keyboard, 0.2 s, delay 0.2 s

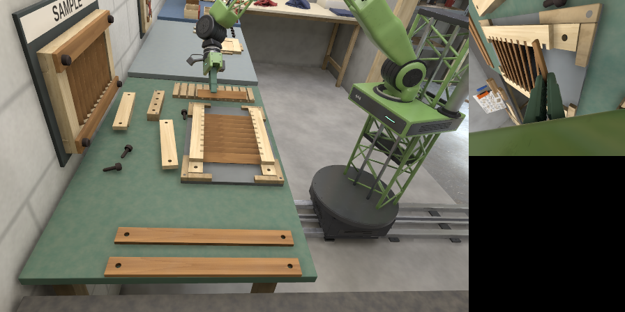R -26 485 1008, 11 77 -63, -25 64 73, 5. Base. Camera 564, 6 60 80, 99 -11 0

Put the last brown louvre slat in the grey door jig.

> d4 f13 s8 k1 e2 l1 x5
